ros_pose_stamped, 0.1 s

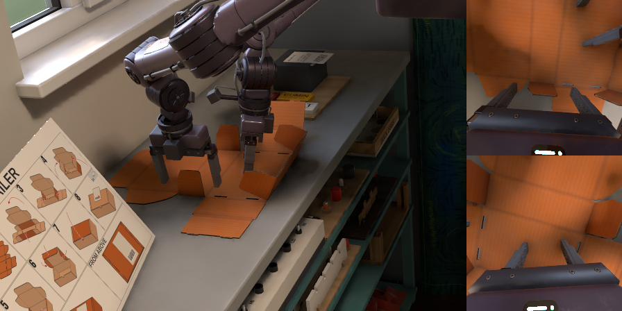R 482 -12 16, 19 10 -98, 46 -89 0, 66. L 535 138 46, 2 -14 -99, -99 -14 -1, 110. Base. Camera -320 1284 774, 49 -76 -44, -87 -48 -14
right_pose: {position: {x: 0.4819, y: -0.0117, z: 0.0164}, orientation: {x: -0.965, y: -0.237, z: -0.105, w: 0.026}}
right_gripper: {position: 0.0664}
left_pose: {position: {x: 0.5345, y: 0.1384, z: 0.0459}, orientation: {x: 0.753, y: -0.654, z: 0.054, w: 0.044}}
left_gripper: {position: 0.1097}
base: {forward: 0.0000, left: 0.0000, turn_left: 0.000}

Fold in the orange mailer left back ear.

right_pose: {position: {x: 0.4811, y: -0.0122, z: 0.0037}, orientation: {x: -0.965, y: -0.238, z: -0.104, w: 0.025}}
right_gripper: {position: 0.0663}
left_pose: {position: {x: 0.5222, y: 0.1365, z: 0.0452}, orientation: {x: 0.753, y: -0.654, z: 0.054, w: 0.044}}
base: {forward: 0.0000, left: -0.0002, turn_left: -0.001}
